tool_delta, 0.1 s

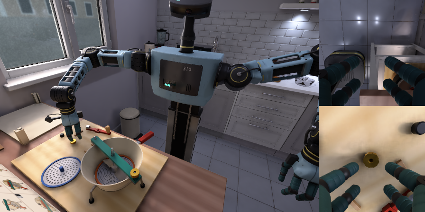R -391 512 566, 0 100 0, -45 0 89, 35, tips 19 -25 131, 19 26 131, -19 25 131, -19 -26 131. L 439 451 284, 0 100 0, -44 0 -90, 34, tips 19 25 131, 19 -25 131, -19 -25 131, -19 25 131. Base. Camera 1422, 2 51 86, 100 -4 0

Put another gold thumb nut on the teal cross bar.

R499500512500499498499t500500500i500500500m500500500r500501500 L487507496500500494501t500500500i500500500m500500500r500501500 B500500500
